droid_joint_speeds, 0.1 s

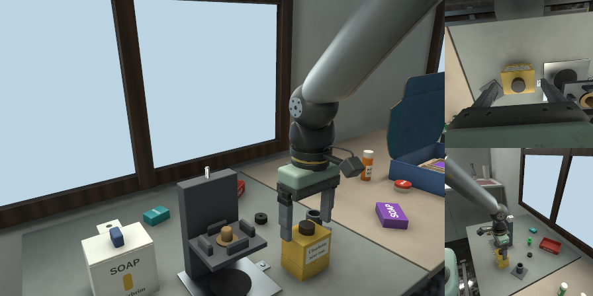R joints 3 4 -3 133 0 43 -7, 374 -37 96, 0 0 -100, 0 100 0, 93. Torso joints 411. Camera 38 348 413, 81 -50 -31, -54 -84 -4

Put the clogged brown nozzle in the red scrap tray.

[-0.14, -0.30, 0.13, -0.22, -0.03, 0.40, 0.29, 0.52, -0.001]
